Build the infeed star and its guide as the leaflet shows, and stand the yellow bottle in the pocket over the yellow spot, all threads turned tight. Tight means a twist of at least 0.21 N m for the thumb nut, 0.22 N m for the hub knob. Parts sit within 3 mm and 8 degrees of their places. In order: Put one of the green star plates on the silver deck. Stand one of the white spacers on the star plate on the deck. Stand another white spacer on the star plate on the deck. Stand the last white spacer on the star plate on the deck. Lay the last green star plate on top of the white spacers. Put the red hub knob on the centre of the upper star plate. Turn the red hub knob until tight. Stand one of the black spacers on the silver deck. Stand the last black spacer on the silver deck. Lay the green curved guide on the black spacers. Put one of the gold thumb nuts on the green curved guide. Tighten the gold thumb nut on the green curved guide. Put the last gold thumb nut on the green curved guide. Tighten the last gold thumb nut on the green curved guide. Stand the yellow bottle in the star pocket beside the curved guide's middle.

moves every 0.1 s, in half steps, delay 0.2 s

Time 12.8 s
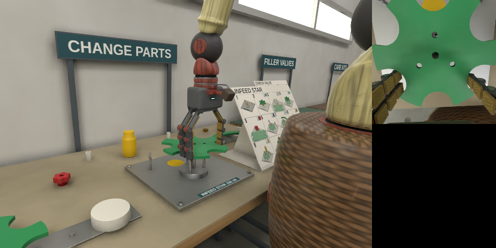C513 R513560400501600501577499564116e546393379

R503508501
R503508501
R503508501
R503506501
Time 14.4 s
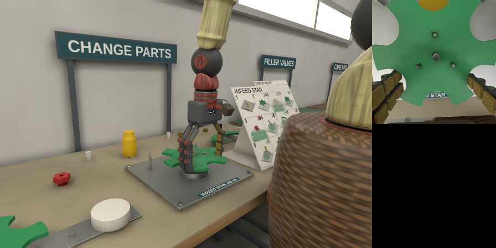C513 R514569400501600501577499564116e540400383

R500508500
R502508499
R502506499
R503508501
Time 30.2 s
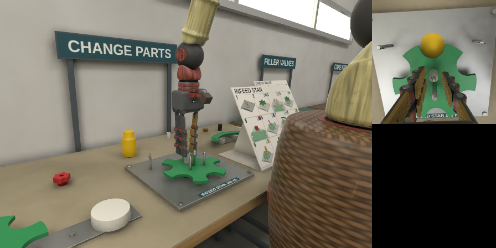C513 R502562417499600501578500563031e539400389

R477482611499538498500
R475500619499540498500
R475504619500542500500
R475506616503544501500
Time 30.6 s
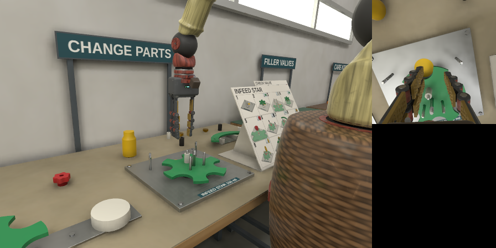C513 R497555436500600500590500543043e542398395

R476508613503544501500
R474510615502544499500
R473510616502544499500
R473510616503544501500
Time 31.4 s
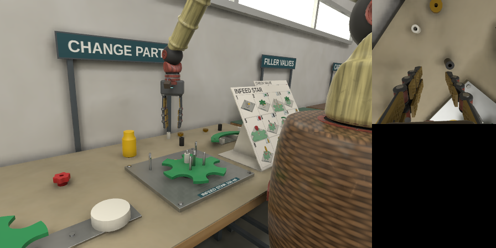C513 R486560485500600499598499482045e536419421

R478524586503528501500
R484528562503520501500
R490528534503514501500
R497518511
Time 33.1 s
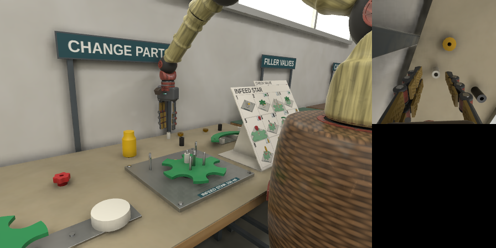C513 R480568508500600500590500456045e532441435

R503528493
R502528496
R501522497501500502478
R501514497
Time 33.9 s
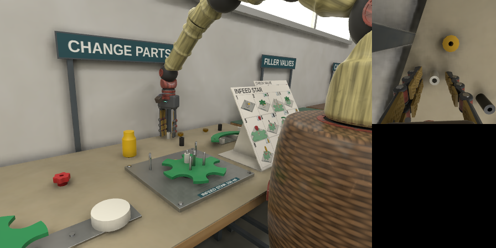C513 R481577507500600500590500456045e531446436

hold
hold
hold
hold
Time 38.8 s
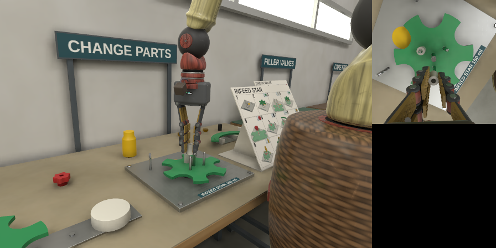C513 R504556402499600500594501465015e545393379

R503504501
R504508500
R504510500
R503510501
R501508502
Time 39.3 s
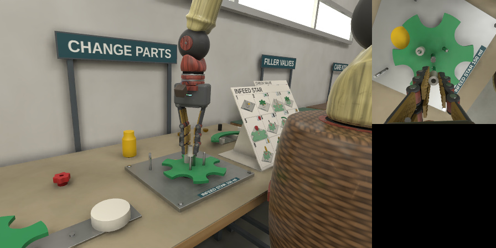C513 R504558402499600500594501465015e544394379

R501508502
R503508501
R502508499
R502508499
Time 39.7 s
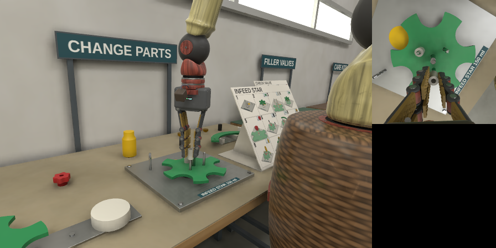C513 R504561402499600500594501465015e542395380

R503508501
R503508501
R503508501
R502510499
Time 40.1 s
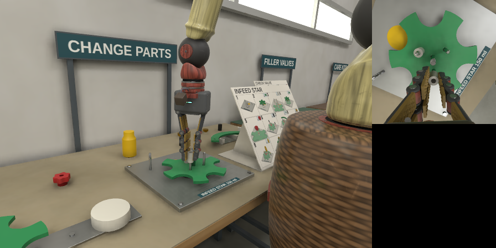C513 R504563402499600500594501465015e541397381

R503508501
R503508501
R503508501
R502510499
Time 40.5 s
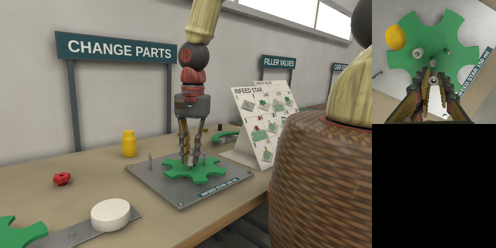C513 R504565402499600500594501465015e539399382

R500508500
R501508502
R501508502
R503506501
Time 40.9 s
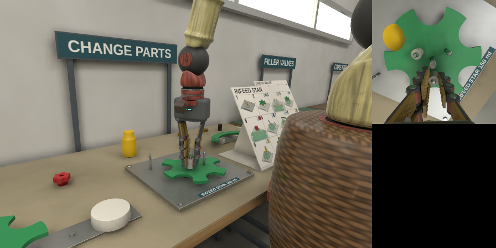C513 R504568402499600500594501465015e538400383

R503504501
R503502501
R503504501
R503498501
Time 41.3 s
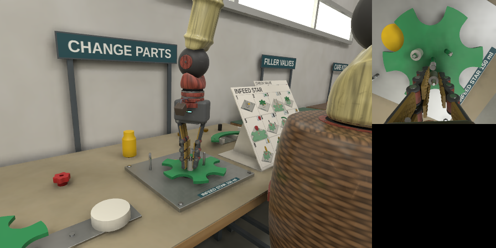C513 R504569402499600500594501465015e537402383

hold
hold
hold
hold
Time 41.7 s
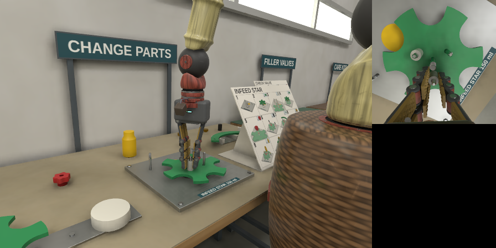C513 R504569402499600500594501465015e537402383

hold
R503498501500500500515
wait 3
R502496499
hold
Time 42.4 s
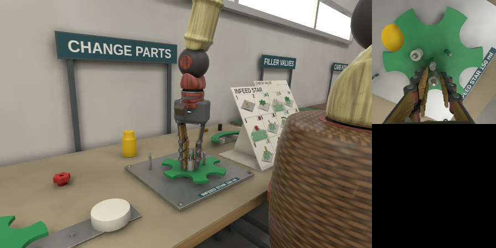C513 R504569402499600500594501465026e537402384

hold
hold
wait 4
R503468501
R505436504500498500514
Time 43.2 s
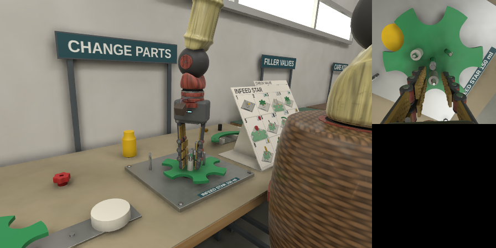C513 R504569402499600500594501465031e537401383

R509408525500492500500
R516406549500486500500
R523426587500482500500
R528456614499480498500
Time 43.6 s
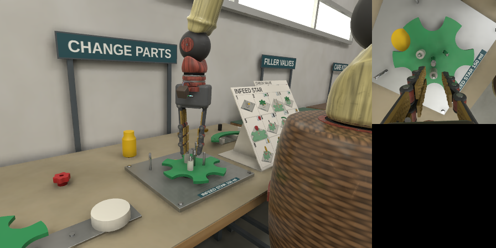C513 R505556405499600500595501469031e544394380

R531486631499478498500
R532502633502476499500
R535510633502474499500
R538510630502474499500
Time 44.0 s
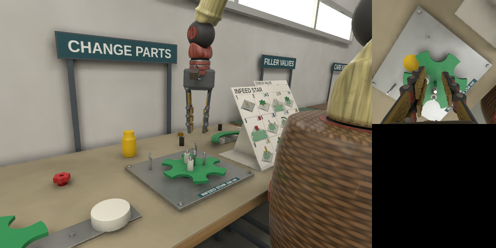C513 R511548428499600499598501483031e553391387

R540510630502474499500
R544510628503474501500
R548512628503472501500
R553514625503472498500
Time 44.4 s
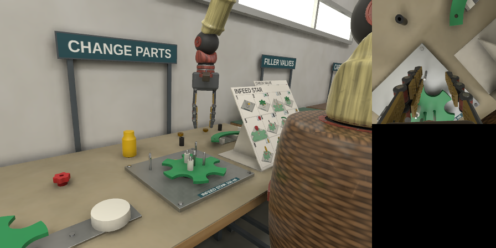C513 R518551455499600499600501501045e555396402

R558512621503472498500
R562512619503472501500
R569512615503472501500
R572512613503472498500
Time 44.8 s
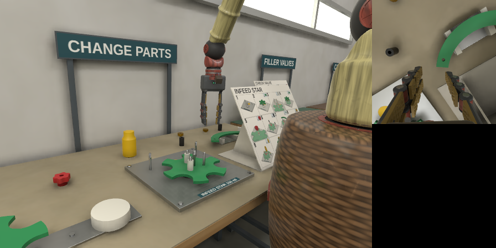C513 R529554480499600499598501521045e559404417

R577512610503474498500
R581510608502474499500
R584510606502474499500
R586512605503476501500
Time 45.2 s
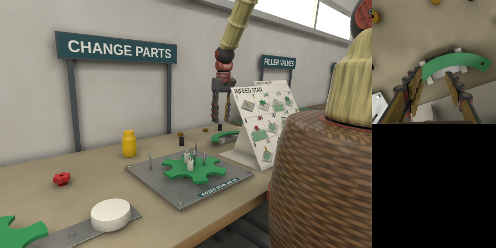C513 R544557504500600499592501539045e566413430

R586514602503476501500
R586514602502478499500
R578518593503480498500
R568526580503484498500
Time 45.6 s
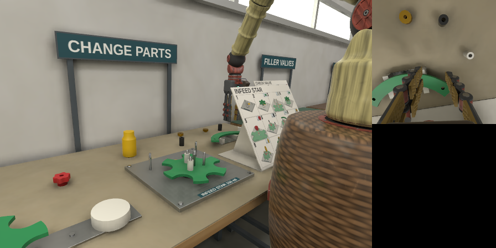C513 R561560525499600499584501554045e575424442

R548532555503488498500
R529532532502492499500
R512520512
hold
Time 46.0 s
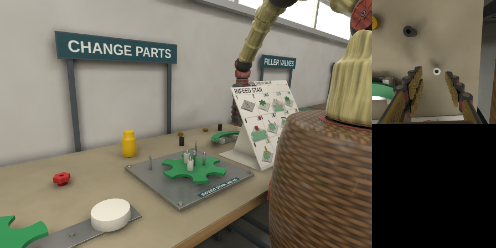C513 R573566540500600499578501563045e582438451

hold
hold
hold
hold
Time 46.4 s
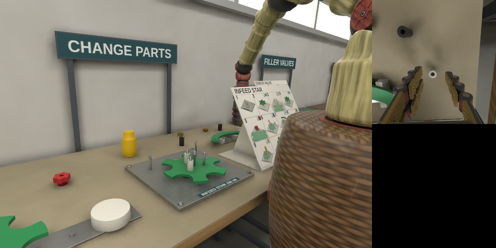C513 R574568541500600500577500564045e582441453

R501496497
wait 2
R500510493
R501526490501500502500
R501536490
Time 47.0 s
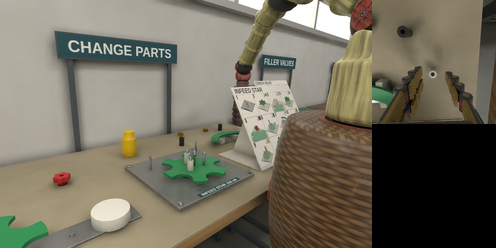C513 R574568541500600500577500564045e582441453

R501532494500500500478
R502526496
R501516497
R501504497503500501500
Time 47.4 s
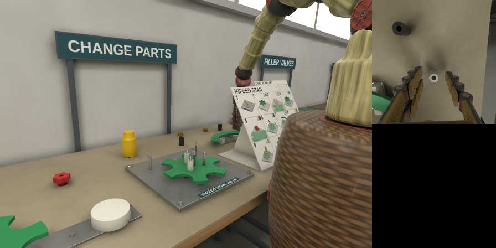C513 R574575540500600499577500564045e582444454

hold
hold
R501496497500500500480
hold
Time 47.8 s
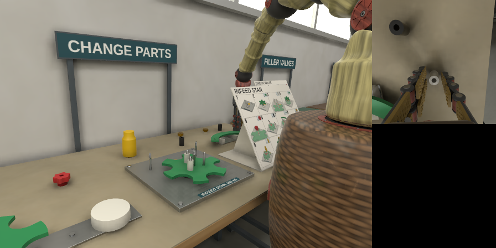C513 R574577540500600500577500564024e582446454

hold
hold
hold
hold
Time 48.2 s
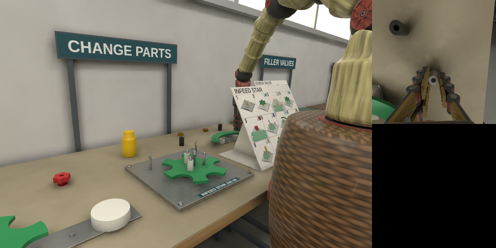C513 R574577540500600500577500564016e582446454

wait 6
R495470489500496500500
R486444478500492500500
R467424454500488500500
R449430428500484500500
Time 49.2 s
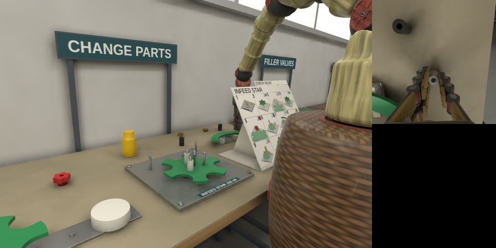C513 R574574539500600500576500565016e582444454

R434440412500482500500
R426452402498480501500
R424462399497478499500
R424466399498476501500
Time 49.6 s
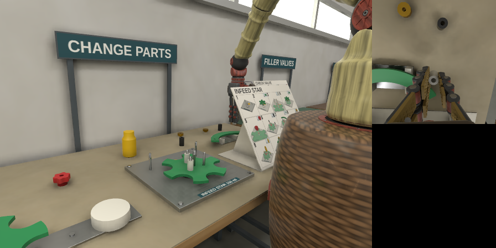C513 R562561525500600501568499573016e577427444

R425466398498474501500
R429466396498474501500
R432464394498474501500
R436466389498474501500
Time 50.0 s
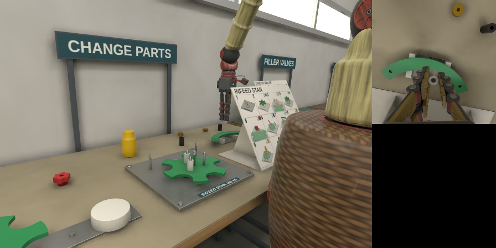C513 R548556507500600501557499582016e569414432

R441466386498474501500
R448466384497474499500
R452466384497472499500
R455466382498472501500
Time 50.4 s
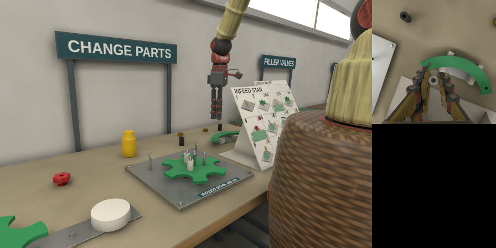C513 R533548482500600502538499592016e563403417

R460466379498474501500
R467464377498474501500
R473468376498474501500
R476468374498474501500
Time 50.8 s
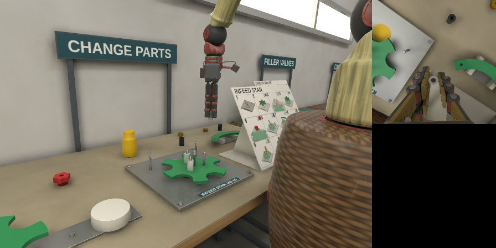C513 R524542458500600502520498598015e561393401

R476472374497476499500
R477482375497476499500
R478508380497476499500
R481536389498478501500
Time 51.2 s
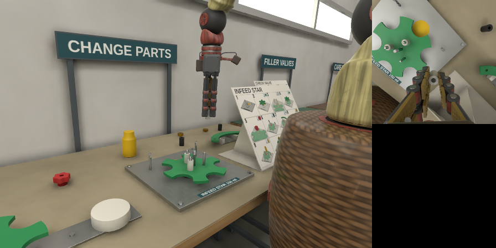C513 R519536432500600502503498600015e563386384

R487566419497482502500
R491582451497484502500
R496578479498488501500
R500558493498492501500
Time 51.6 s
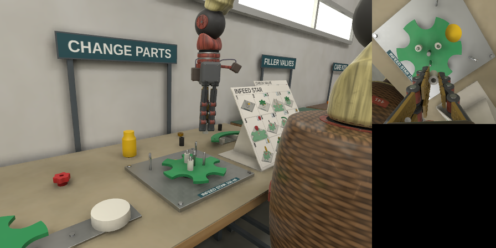C513 R515545412500600501488499599016e560386377

R503528498
hold
hold
R502498499
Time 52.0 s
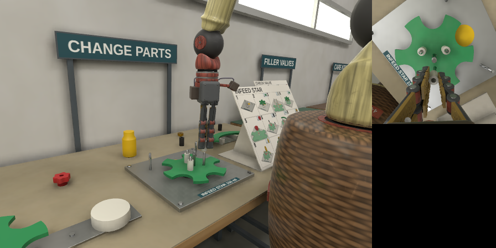C513 R515556411499600500483500599015e552392382

hold
hold
R501498502
R502500503
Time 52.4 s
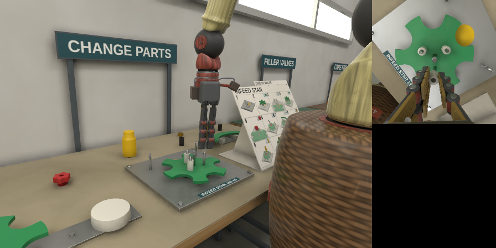C513 R515556410499600500483499599015e552392382

R502500503
hold
hold
hold
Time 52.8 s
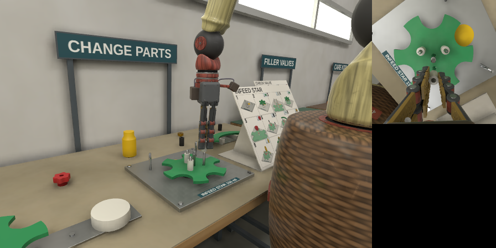C513 R515557411499600500483500599015e551393383

hold
R503502501
R503506501
R503508501
R503508501
R504508500
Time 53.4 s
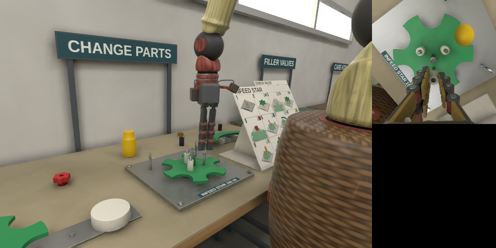C513 R515558411499600500483499599015e551393383

R502510499
R502510499
R502508499
R500508500
